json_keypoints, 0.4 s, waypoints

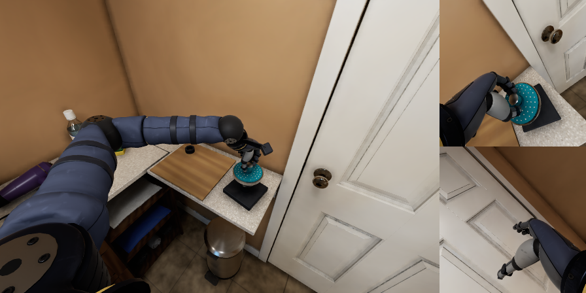R 518 -396 474, 98 22 2, 21 -96 18, 96, tips 15 -12 123, 21 106 124, 4 106 125, -13 107 122, -28 104 102. L 573 219 148, -1 0 -100, -99 11 1, 31, tips 15 -24 125, 24 -70 125, 6 -70 125, -10 -40 66, -22 -40 58. Base. Head 33 38. Camera 122 48 598, 66 43 -61, 55 -84 0
{"right": {"points": [401.2, -422.7, 471.5, 505.8, -340.5, 463.5, 530.6, -451.9, 484.0], "thumb": [15.0, -12.0, 123.1], "index": [21.1, 105.7, 124.2], "middle": [4.0, 106.3, 125.3], "ring": [-12.5, 106.7, 121.6], "little": [-28.1, 104.4, 102.2]}, "left": {"points": [573.3, 218.9, 268.1, 547.0, 221.8, 148.3, 598.1, 216.3, 148.0], "thumb": [15.0, -23.7, 124.7], "index": [24.0, -70.1, 125.3], "middle": [6.0, -70.1, 125.2], "ring": [-9.7, -39.9, 65.5], "little": [-21.7, -39.8, 58.3]}, "base": [0.0, 0.0, 0.000], "head": [0.578, 0.659]}

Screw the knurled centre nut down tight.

{"right": {"points": [401.8, -423.4, 471.2, 506.4, -341.2, 463.2, 531.2, -452.6, 483.6]}, "left": {"points": [574.4, 218.0, 268.0, 555.8, 200.1, 148.1, 592.0, 236.4, 148.0], "thumb": [14.9, -24.8, 124.7], "index": [23.9, -69.5, 125.2], "middle": [6.0, -69.7, 125.2], "ring": [-9.7, -39.9, 65.7], "little": [-20.8, -38.8, 59.8]}, "base": [-0.1, 0.0, 0.000]}
